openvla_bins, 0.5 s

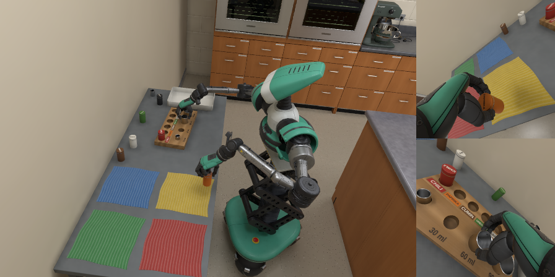R -150 -137 1953, -6 78 62, -100 -7 0, 38, tips 16 18 124, 24 72 125, 7 72 125, -10 43 56, -22 42 51. L -4 162 1416, -6 78 62, 100 5 3, 33, tips 15 -20 124, 24 -67 125, 6 -68 125, -10 -43 56, -22 -42 51. Base. Camera 1190, 7 -78 -62

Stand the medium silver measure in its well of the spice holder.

128 134 133 128 128 128 62 128 128 128 128 128 128 128 128 128 128 128 128 128 128 128 128 128 128 128 128 128 47 129 128 128 128 128 128 128 128 128 128 128 128 128 128 128 128 128 128
